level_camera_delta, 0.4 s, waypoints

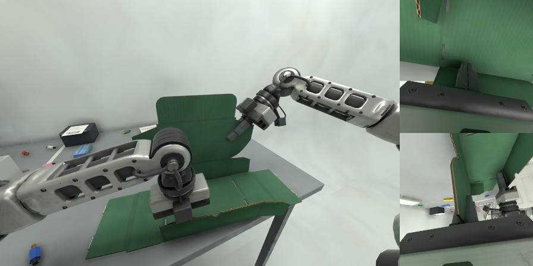R 95 191 364, -68 72 -14, 24 4 -97, 3. L -33 331 191, 7 100 3, 97 -7 24, 0. Base. Head -25 27. Camera 357, 0 45 89, 100 0 0

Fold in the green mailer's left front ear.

R500508499498499499497 L491496506500500500505 B500500500
